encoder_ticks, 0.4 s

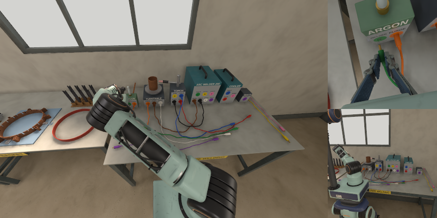R joints -58 66 -40 65 30 39 24, 651 389 847, 42 -1 -91, 0 -100 1, 14. Torso joints 344. Base. Head -4 46. Camera 1 129 1481, 69 -5 -72, -7 -100 0
1392,2803,1590,2782,2393,2497,2322,14,344,0,0,2048,2002,2571

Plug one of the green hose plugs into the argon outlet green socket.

1394,2805,1591,2781,2393,2495,2323,0,344,0,0,2048,2003,2570
